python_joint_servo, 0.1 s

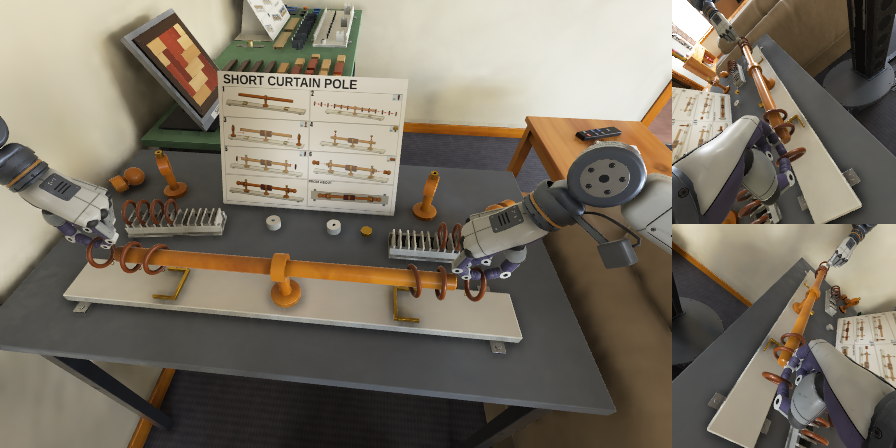R joints 60 57 -57 112 98 -78 -41, 453 -192 117, 0 -10 -99, 0 99 -10, 0, tips 17 36 106, 19 54 108, 7 45 62, -10 42 56, -22 42 51. L joints 71 79 -71 86 117 -87 -85, 455 457 118, 0 11 -99, 0 99 11, 0, tips 18 -36 106, 19 -54 108, 6 -45 63, -10 -43 56, -22 -42 51. Torso joints 627. Base. Camera 129 8 559, 69 7 -72, 10 -100 0
right.servo_j([1.050, 0.995, -1.000, 1.956, 1.711, -1.365, -0.707])
right.gripper.move(0.000)
right.move_thumb(0.017, 0.036, 0.106)
right.move_index(0.019, 0.054, 0.108)
right.move_middle(0.007, 0.045, 0.062)
right.move_ring(-0.010, 0.042, 0.056)
right.move_little(-0.022, 0.042, 0.051)
left.servo_j([1.235, 1.380, -1.243, 1.499, 2.045, -1.513, -1.484])
left.gripper.move(0.000)
left.move_thumb(0.018, -0.036, 0.106)
left.move_index(0.019, -0.054, 0.108)
left.move_middle(0.006, -0.045, 0.063)
left.move_ring(-0.010, -0.043, 0.056)
left.move_little(-0.022, -0.042, 0.051)
torso.move(0.627)
base.move(0.000, 0.000, 0.000)

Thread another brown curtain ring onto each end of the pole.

right.servo_j([1.067, 0.922, -1.020, 1.967, 1.664, -1.362, -0.629])
right.move_thumb(0.019, 0.041, 0.104)
right.move_index(0.020, 0.048, 0.105)
right.move_middle(0.007, 0.044, 0.063)
right.move_ring(-0.010, 0.043, 0.056)
left.servo_j([1.226, 1.372, -1.237, 1.581, 2.035, -1.470, -1.406])
left.move_thumb(0.019, -0.041, 0.103)
left.move_index(0.020, -0.048, 0.105)
left.move_ring(-0.010, -0.043, 0.055)
left.move_little(-0.021, -0.042, 0.051)
